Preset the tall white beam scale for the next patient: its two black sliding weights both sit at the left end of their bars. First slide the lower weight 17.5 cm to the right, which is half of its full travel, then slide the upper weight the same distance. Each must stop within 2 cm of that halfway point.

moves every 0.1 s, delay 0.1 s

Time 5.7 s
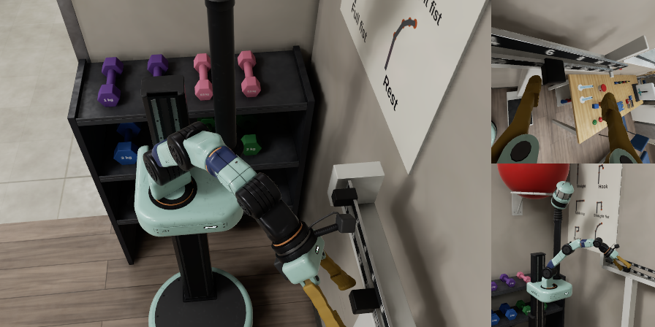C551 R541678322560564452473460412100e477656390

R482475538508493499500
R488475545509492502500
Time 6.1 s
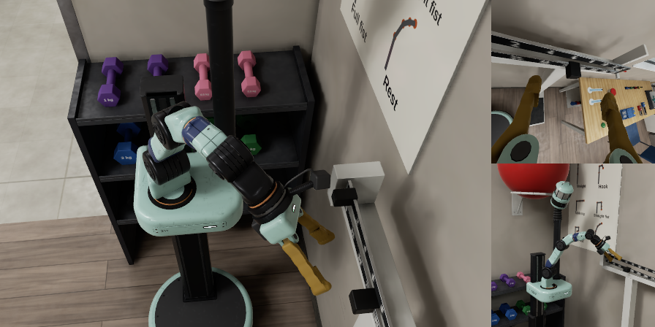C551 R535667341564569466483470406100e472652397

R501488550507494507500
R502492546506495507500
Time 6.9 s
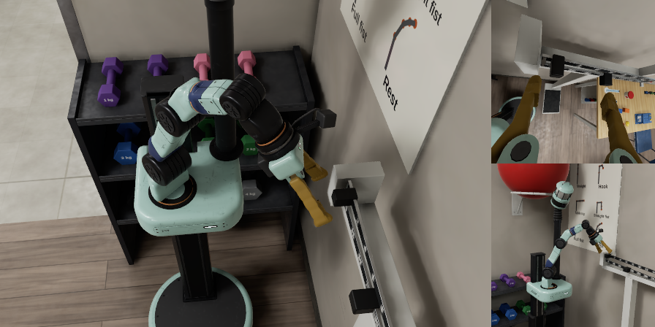C551 R536663363558578477492477403100e473650402

R503505500500499501500
R507510501
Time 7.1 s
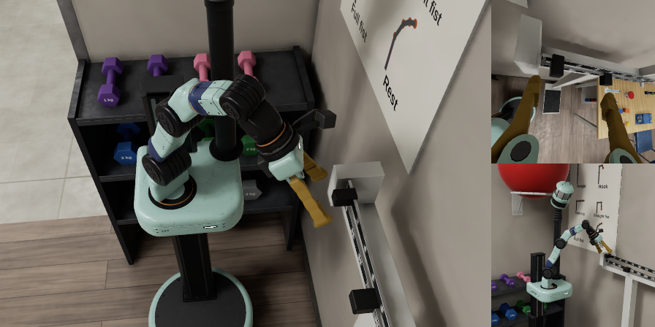C551 R537664363558579477493477403100e474650402

R510514499
R511515497501499500500
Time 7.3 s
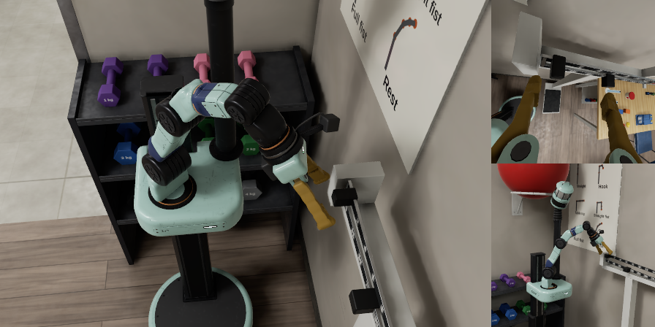C551 R539667362557579478493477403100e474650403

R509512493
R506507489500500500500
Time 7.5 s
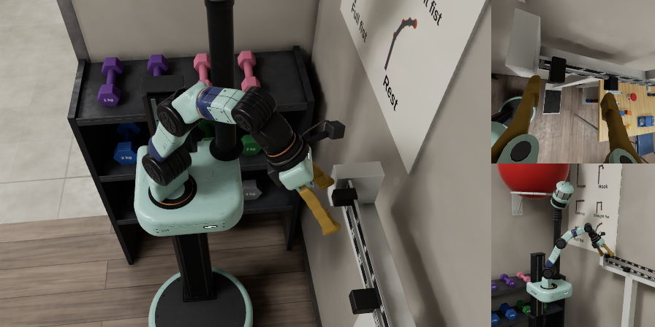C551 R541670361557579479494478403100e475651402

R504503485498502499500
R502500481496503498500
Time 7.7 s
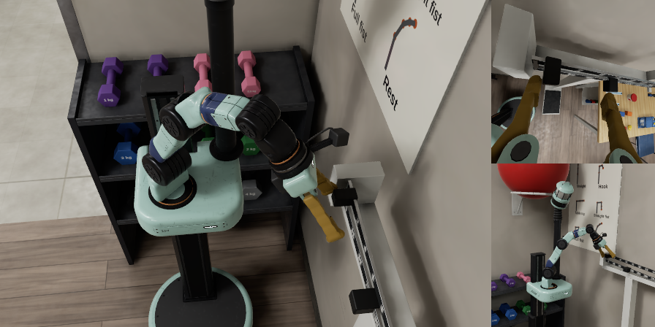C551 R542671358557579478493477403100e476652400

R501498473494504496500
R501498465493506495500
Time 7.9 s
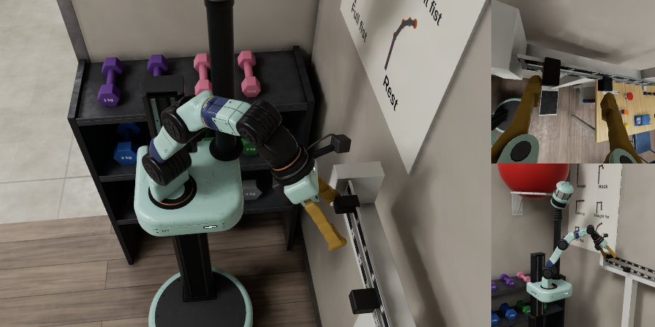C551 R542671353559576473490473404100e476652399

R502498461492507495500
R502498460491507495500
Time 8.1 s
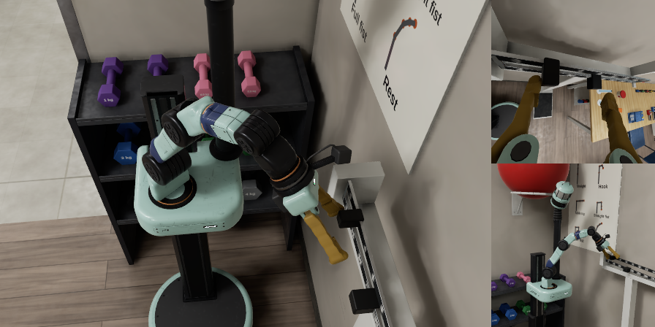C551 R543670345560573466485469406100e477653397

R502498460491507495500
R501498460491507495500
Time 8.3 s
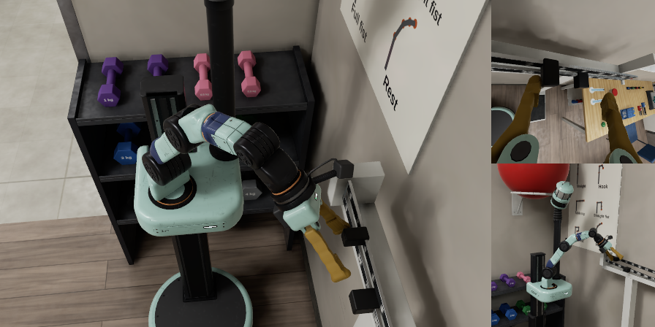C551 R543670336561568459479464409100e478655394

R501498461491508494500
R501498462492508495500
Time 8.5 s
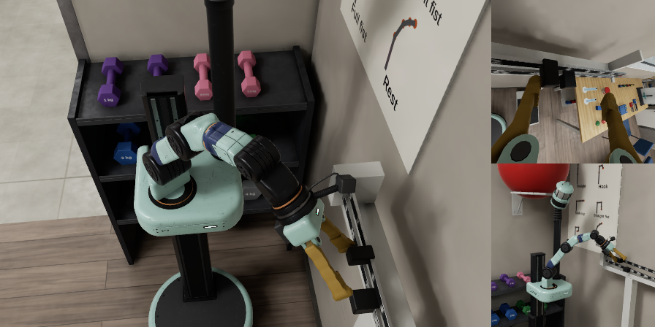C551 R543670328561563452473460413100e479656391

R501498469493506496500
R501499477495505497500
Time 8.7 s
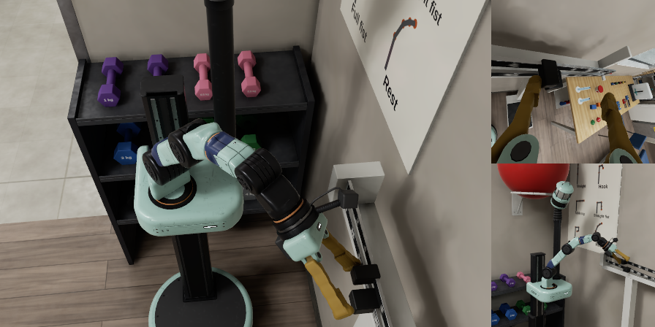C551 R543670321560559446468457416100e480659388

R501499487497503498500
hold
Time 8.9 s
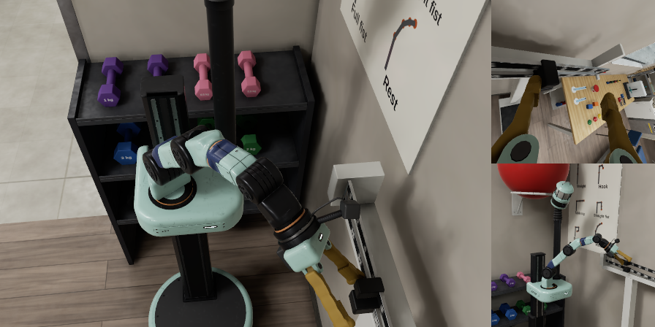C551 R544670318560557444465455418100e481660387

hold
hold
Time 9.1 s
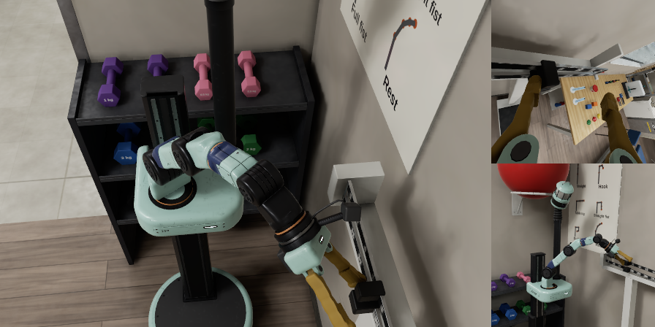C551 R544670318560557443465455418100e481660387

hold
R496498502
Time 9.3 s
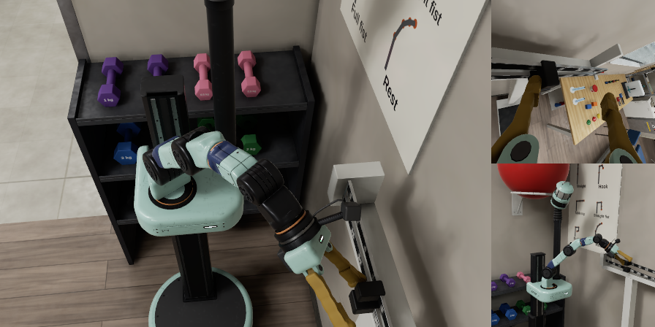C551 R544669318560557443465455418100e481660387

R489496506
R477494512502498502500
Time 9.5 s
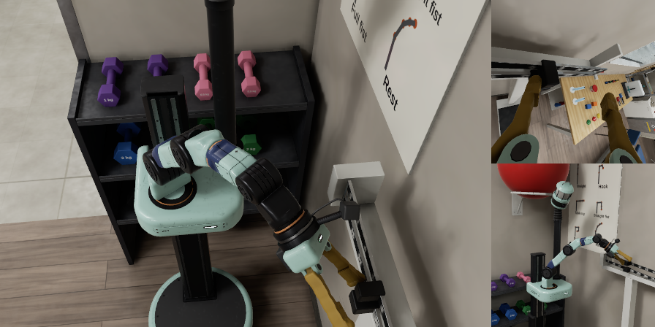C551 R542669319560556443465455418100e479657389

R465492518505496505500
R460491519507494506500
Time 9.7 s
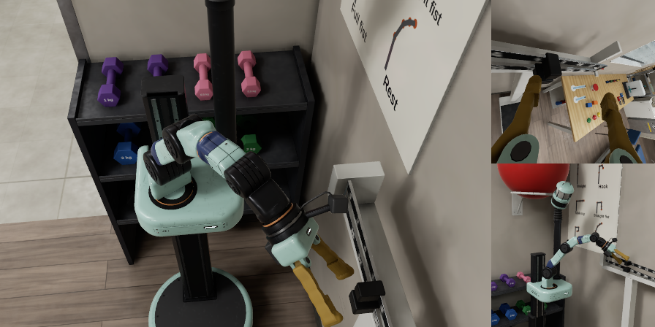C551 R535667323560560447468456416100e474654392

R462493518507493507500
R472496513506494506500
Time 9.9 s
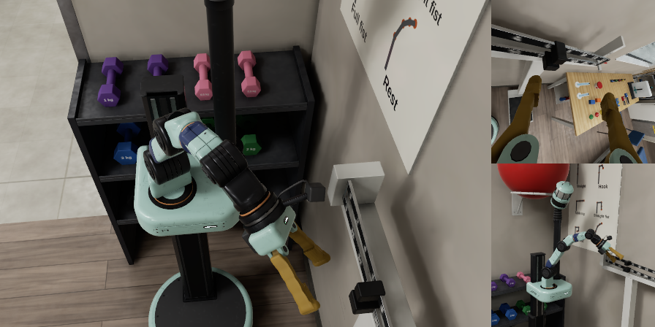C551 R527665327560565453475459412100e471653393

R483498508505496505500
R492500504
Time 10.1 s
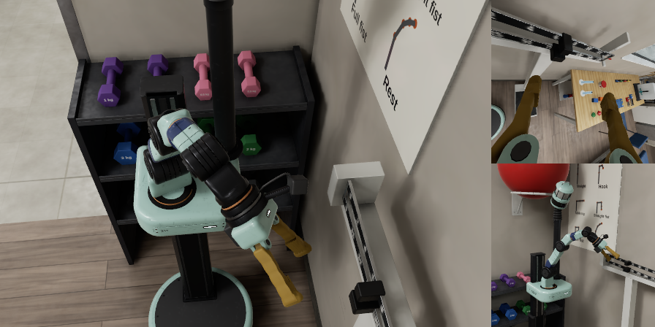C551 R523664328559568457479462410100e470653391

hold
hold
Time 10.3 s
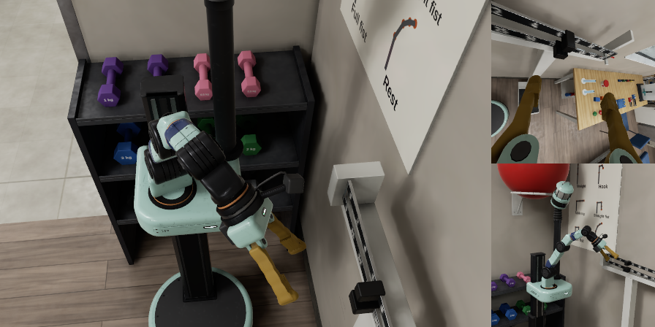C551 R522665329558569458479462410100e470654391

hold
hold
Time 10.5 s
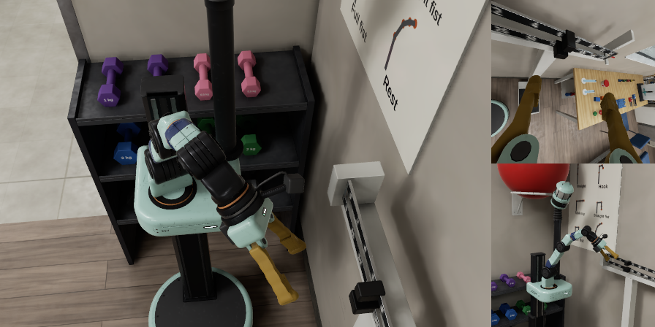C551 R522665329558569458479462410100e470654391

hold
hold
